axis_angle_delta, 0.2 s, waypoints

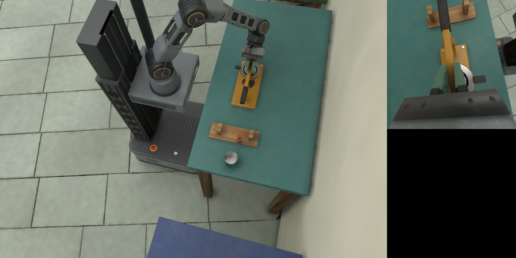R 453 108 166, 0 -67 -74, -100 -1 0, 15. Base. Camera 525 -729 1416, -18 36 -92, 96 27 -9

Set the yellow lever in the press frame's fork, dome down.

position: 0.0 0.0 0.0; gripper: 2.8
